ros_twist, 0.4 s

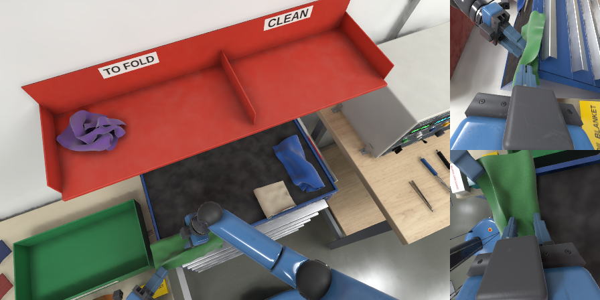R 574 249 19, 0 46 -89, 100 0 0, 36. L 502 354 23, 56 -81 -17, -28 1 -96, 2. Base. Camera 390 156 991, 42 -14 -90, -37 -93 -2

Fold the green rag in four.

right_twist: {linear: {x: 0.002, y: 0.002, z: 0.006}, angular: {x: 0.00, y: 0.00, z: 0.00}}
right_gripper: {position: 0.036}
left_twist: {linear: {x: 0.000, y: 0.000, z: 0.000}, angular: {x: 0.00, y: 0.00, z: 0.00}}
left_gripper: {position: 0.001}
cmd_vel: {linear: {x: 0.000, y: 0.000}, angular: {z: 0.000}}
